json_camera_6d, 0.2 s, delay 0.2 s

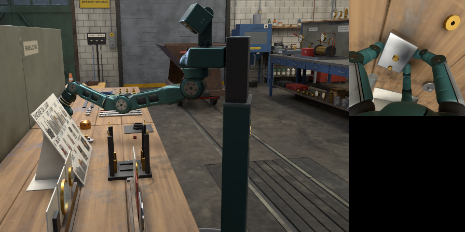R -552 90 1755, 1 97 23, 100 -3 8, 52, tips 0 -59 153, 19 11 154, -19 11 154. Base. Camera 517, -1 -97 -23
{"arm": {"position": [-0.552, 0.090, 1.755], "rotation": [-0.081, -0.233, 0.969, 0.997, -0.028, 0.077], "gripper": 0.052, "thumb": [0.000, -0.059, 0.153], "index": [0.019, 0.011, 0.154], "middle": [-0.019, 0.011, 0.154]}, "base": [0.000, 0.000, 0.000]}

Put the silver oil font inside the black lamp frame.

{"arm": {"position": [-0.552, 0.090, 1.755], "rotation": [-0.081, -0.232, 0.969, 0.997, -0.027, 0.077], "gripper": 0.035, "thumb": [0.000, -0.023, 0.145], "index": [0.003, 0.002, 0.145], "middle": [-0.002, 0.001, 0.145]}, "base": [0.000, 0.000, 0.000]}
